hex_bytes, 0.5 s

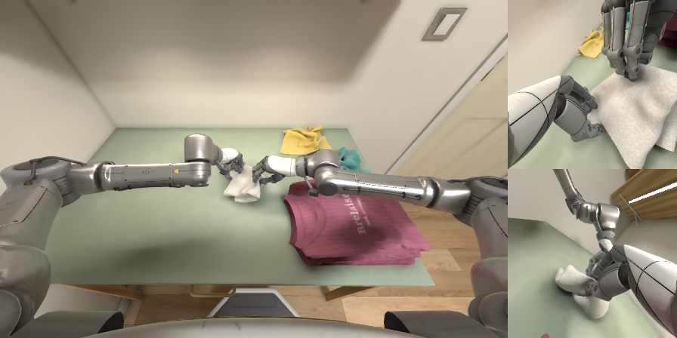R 18 510 386, -52 84 11, -82 -54 18, 0, tips 18 47 133, 19 63 136, 6 59 135, -11 54 131. L -78 545 448, 0 100 0, -58 0 -81, 32, tips 15 -27 134, 25 -74 135, 6 -75 135, -11 -76 131. Base. Head 0 49. Camera 1327, 0 75 66, 100 0 0

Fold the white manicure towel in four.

800800800800800800FFF80080080080080080080080080080080080080580982C7EC8027D1BD680C7CA8007FE8307F980082F7FD800835803800800800800800
